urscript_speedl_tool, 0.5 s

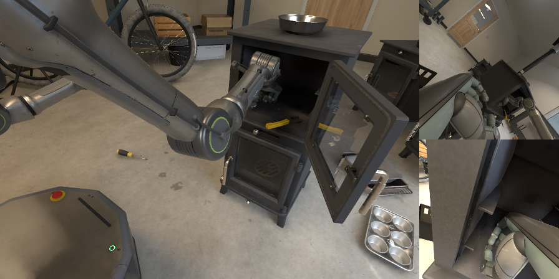R 190 412 797, -12 97 20, 60 -9 80, 4, tips 22 39 128, 22 69 129, 8 53 90, -11 49 80, -25 48 72. L -218 319 808, 81 0 -59, -59 -1 -81, 19, tips 20 -30 128, 20 -82 130, 7 -51 88, -12 -48 78, -26 -47 71. Camera 921, 2 59 81, 100 -3 0

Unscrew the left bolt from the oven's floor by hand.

speedl(in_tool([0.000, 0.000, 0.000, 0.00, 0.00, 0.00]), a=5) # right
rq_move(255) # right
set_thumb([-0.006, 0.009, -0.002]) # right
set_index([0.003, -0.008, -0.003]) # right
set_middle([0.000, 0.000, 0.000]) # right
set_ring([0.000, 0.000, 0.000]) # right
set_little([0.000, 0.000, 0.000]) # right
speedl(in_tool([0.000, 0.000, 0.000, 0.00, 0.00, 0.00]), a=5) # left
rq_move(211) # left
set_thumb([0.000, 0.000, 0.000]) # left
set_index([0.000, 0.000, 0.000]) # left
set_middle([0.000, 0.000, 0.000]) # left
set_ring([0.000, 0.000, 0.000]) # left
set_little([0.000, 0.000, 0.000]) # left
